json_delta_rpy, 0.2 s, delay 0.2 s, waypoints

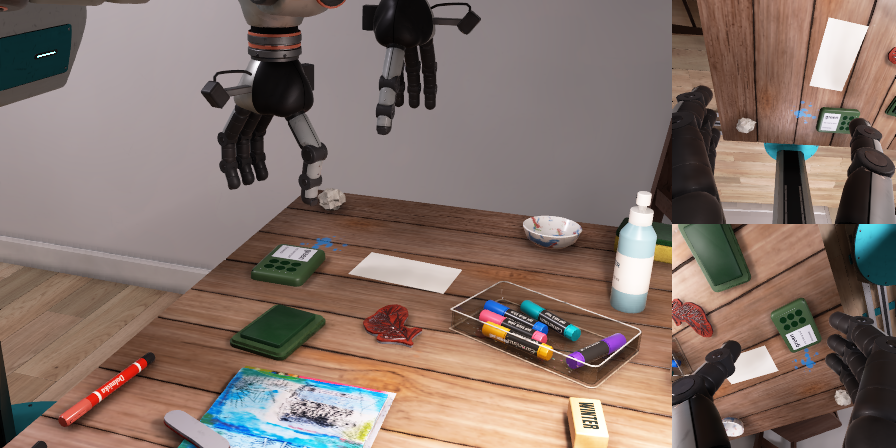R 560 -79 883, 0 -1 -100, -93 38 0, 85, tips 0 -53 145, 23 50 147, 0 50 147, -23 50 147. L 657 110 937, 0 0 -100, 0 -100 0, 126, tips 0 76 145, 23 -74 147, 0 -74 147, -23 -74 147. Camera 933 -915 1193, -31 88 -37, 94 34 1

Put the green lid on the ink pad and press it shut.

{"right": {"position": {"x": -2.4, "y": 36.3, "z": -60.0}, "rotation": {"roll": 0.2, "pitch": -0.3, "yaw": 16.5}, "thumb": {"thumb_x": 0.0, "thumb_y": -0.1, "thumb_z": -0.1}, "index": {"index_x": 0.0, "index_y": 0.4, "index_z": 0.0}, "middle": {"middle_x": 0.0, "middle_y": 0.4, "middle_z": 0.0}, "ring": {"ring_x": 0.0, "ring_y": 0.4, "ring_z": 0.0}}, "left": {"position": {"x": 0.1, "y": 0.0, "z": -0.2}}}
